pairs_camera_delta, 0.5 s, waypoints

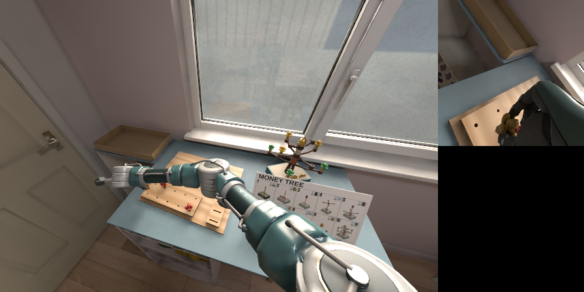R -353 185 712, 4 74 67, -16 -66 74, 10, tips 15 27 124, 16 61 125, 7 44 68, -10 40 61, -21 40 55. Base. Head -30 40. Camera 1615, 0 -77 -64

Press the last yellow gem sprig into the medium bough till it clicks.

position x=+107 y=-38 z=-26 rotation rx=-0.4 ry=+4.4 rz=+3.5 grip=-10 thumb thumb_x=+1 thumb_y=+15 thumb_z=-4 index index_x=+3 index_y=-14 index_z=-5 middle middle_x=+0 middle_y=+1 middle_z=-6 ring ring_x=+0 ring_y=+1 ring_z=-4 little little_x=+0 little_y=+1 little_z=-4 | base forward=+0 left=+0 turn_left=+0.0
